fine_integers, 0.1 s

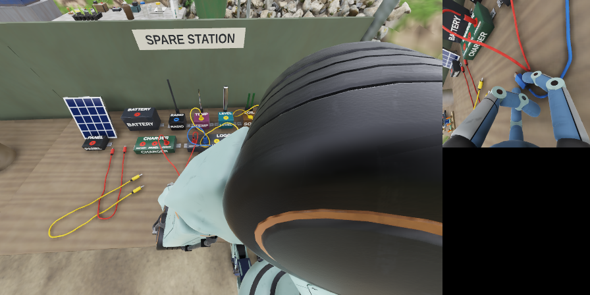R 271 379 31, 66 29 -69, -63 -28 -73, 31, tips 0 28 102, 18 10 146, -18 10 147. Base. Head -3 54. Camera 57 206 581, 58 -3 -81, -5 -100 0
27076,37923,3088,-20114,13134,-5633,3053,0,2814,10218,1814,1050,14629,-1792,1036,14664,0,0,0,-502,9492

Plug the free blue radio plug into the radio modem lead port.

27077,37923,2289,-20106,13138,-5635,3004,0,2804,10226,1862,1015,14633,-1786,1020,14668,-5,6,0,-517,9469
